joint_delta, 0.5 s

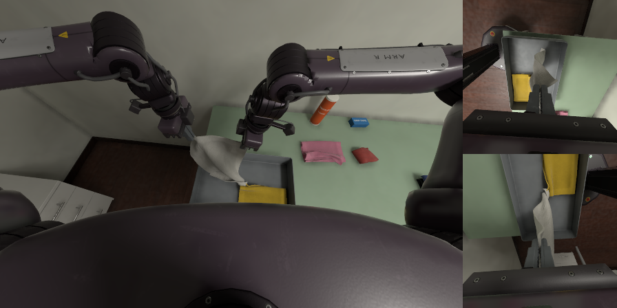R joints 103 34 -101 121 -70 4 95, 395 -41 390, 6 20 -98, -99 13 -4, 3. L joints 114 49 -106 123 -73 16 67, 408 136 424, 1 -17 -99, 99 -13 4, 2. Torso joints 931. Base. Head 0 62. Camera 121 1 842, 47 0 -88, 0 -100 0

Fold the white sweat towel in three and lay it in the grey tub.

R508487516560495495575497 L557555468590515516535498 B500500500
